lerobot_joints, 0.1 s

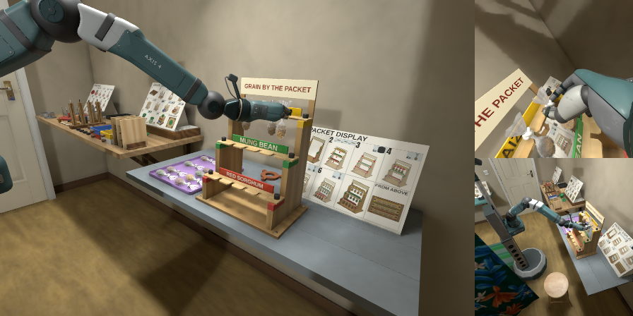R joints 52 50 76 -27 85, 594 -629 351, 95 -25 -18, -26 -97 -2, 8, tips 15 30 124, 16 63 125, 6 45 62. Torso joints 599. Base. Camera -136 -759 446, 88 33 -33, 37 -93 4
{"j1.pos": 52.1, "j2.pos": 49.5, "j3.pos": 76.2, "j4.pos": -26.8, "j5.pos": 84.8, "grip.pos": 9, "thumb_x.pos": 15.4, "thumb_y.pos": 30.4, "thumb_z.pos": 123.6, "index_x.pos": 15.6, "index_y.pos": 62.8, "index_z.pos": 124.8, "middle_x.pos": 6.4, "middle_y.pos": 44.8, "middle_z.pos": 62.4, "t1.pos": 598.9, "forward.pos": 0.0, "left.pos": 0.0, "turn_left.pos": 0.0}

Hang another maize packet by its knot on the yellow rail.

{"j1.pos": 51.5, "j2.pos": 51.4, "j3.pos": 71.7, "j4.pos": -23.1, "j5.pos": 83.3, "grip.pos": 0, "thumb_x.pos": 16.4, "thumb_y.pos": 37.6, "thumb_z.pos": 121.5, "index_x.pos": 16.6, "index_y.pos": 55.8, "index_z.pos": 122.8, "middle_x.pos": 6.4, "middle_y.pos": 44.9, "middle_z.pos": 62.4, "t1.pos": 598.9, "forward.pos": 0.0, "left.pos": 0.0, "turn_left.pos": 0.0}
